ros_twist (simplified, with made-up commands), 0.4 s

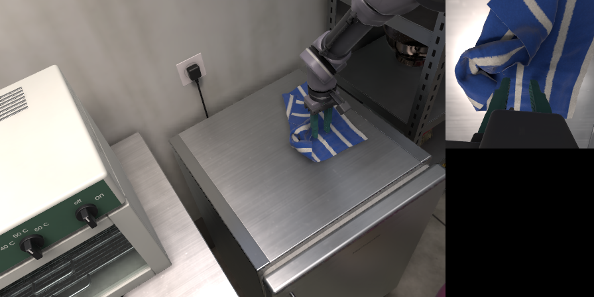R 548 -600 37, 0 0 -100, -98 -20 0, 27. Camera 821 65 843, 0 -66 -76, -96 20 -18

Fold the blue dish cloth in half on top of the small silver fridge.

twist: {linear: {x: 0.024, y: 0.008, z: -0.031}, angular: {x: 0.00, y: 0.00, z: 0.24}}
gripper: {position: 0.027}
